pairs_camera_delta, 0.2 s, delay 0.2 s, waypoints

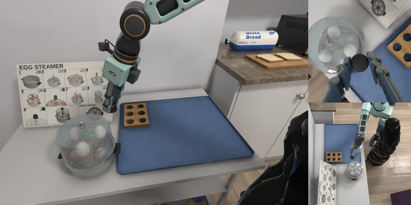R -145 3 542, -37 67 64, 36 -53 76, 34. Base. Camera 544, 0 -82 -57

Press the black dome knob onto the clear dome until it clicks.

position x=-90 y=+7 z=-44 rotation rx=+0.1 ry=-2.3 rz=-0.9 grip=-10 | base forward=+0 left=+0 turn_left=+0.0
